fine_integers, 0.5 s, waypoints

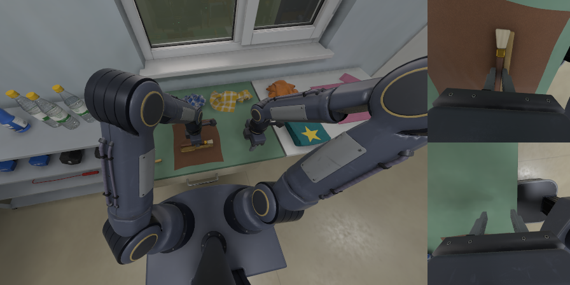R 329 -237 849, 0 0 -100, -100 0 0, 50. L 411 7 786, 0 0 -100, -100 0 0, 13. Base. Head -10 60. Camera 37 -13 1432, 49 -9 -87, -18 -98 0
32899,-23694,84937,22157,-22253,-21,5026,41134,727,78580,-22157,22255,-1,1330,0,0,0,-1784,10511

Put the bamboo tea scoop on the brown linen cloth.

32905,-23700,84940,22158,-22252,-21,5026,41250,736,78724,-22146,22247,-25,966,1,-6,-4,-1784,10511
